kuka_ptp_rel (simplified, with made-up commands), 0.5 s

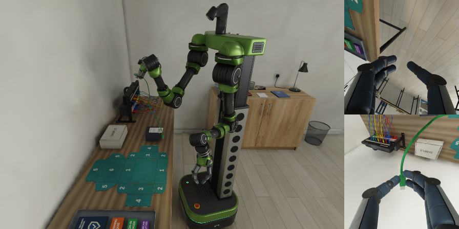R joints -36 44 109 -114 -112 -129, 524 -136 1359, 34 -63 -70, 27 78 -57, 6, tips 0 -11 145, 12 11 147, -12 14 147. L joints 33 -23 128 -28 -110 -35, 281 429 899, 33 34 -88, -94 6 -33, 22, tips 0 20 146, 12 -19 147, -12 -19 147. Torso joints 686. Base. Camera 602 1123 1706, -21 -86 -46, -97 24 -1

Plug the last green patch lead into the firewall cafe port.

R: PTP_REL {A1 5.59, A2 4.78, A3 10.44, A4 -8.76, A5 0.93, A6 -13.46}
R: GRIP(0.0)
L: GRIP(21.8)
